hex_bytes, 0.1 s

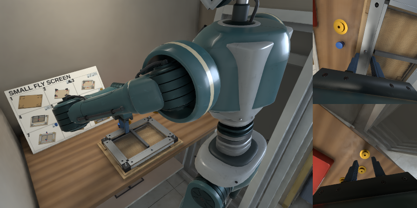R 114 587 1050, 0 100 0, 100 0 -3, 39. L -177 609 739, 0 100 -1, 61 0 -79, 33. Base. Camera 1479, -2 54 84, 100 4 0

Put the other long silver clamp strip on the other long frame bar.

800800800800800800A5C80080081E800800800CAF800800800
